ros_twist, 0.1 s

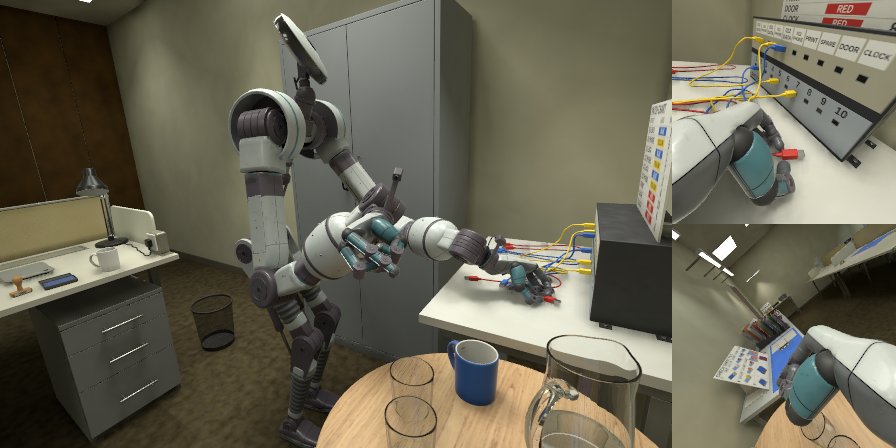R 537 -617 1042, 67 -66 -34, -70 -71 0, 0, tips 30 55 100, 26 60 154, 8 54 93. L 853 -128 781, 57 -39 -72, -57 -82 0, 10, tips 24 -37 133, 26 -80 135, 9 -54 88. Base. Camera 653 -1112 1251, -37 90 -24, 93 37 -7

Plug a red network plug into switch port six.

right_twist: {linear: {x: 0.000, y: 0.000, z: 0.000}, angular: {x: 0.00, y: 0.00, z: 0.00}}
right_gripper: {position: 0.000}
right_thumb: {thumb_x: 0.000, thumb_y: 0.000, thumb_z: 0.000}
right_index: {index_x: 0.000, index_y: 0.000, index_z: 0.000}
right_middle: {middle_x: 0.000, middle_y: 0.000, middle_z: 0.000}
left_twist: {linear: {x: 0.000, y: 0.000, z: 0.052}, angular: {x: 0.00, y: 0.00, z: 0.00}}
left_gripper: {position: 0.009}
left_thumb: {thumb_x: 0.000, thumb_y: 0.000, thumb_z: 0.000}
left_index: {index_x: 0.000, index_y: 0.000, index_z: 0.000}
left_middle: {middle_x: 0.000, middle_y: 0.000, middle_z: 0.000}
cmd_vel: {linear: {x: 0.000, y: 0.000}, angular: {z: 0.00}}
